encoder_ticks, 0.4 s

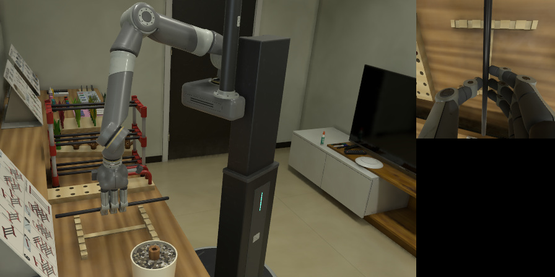R joints -69 66 26 96 -71 46 -33, 112 527 121, 16 -7 -98, -89 43 -17, 8, tips 0 -17 176, 30 14 178, 0 14 178, -30 15 178. Torso joints 949. Base. Camera -872 1225 846, 59 -72 -36, -75 -65 6
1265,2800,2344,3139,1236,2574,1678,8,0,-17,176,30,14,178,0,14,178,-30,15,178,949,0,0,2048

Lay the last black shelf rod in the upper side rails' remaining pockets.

1360,2667,2396,3238,1269,2622,1595,0,0,-7,172,30,8,176,0,9,177,-30,11,176,948,0,0,2048
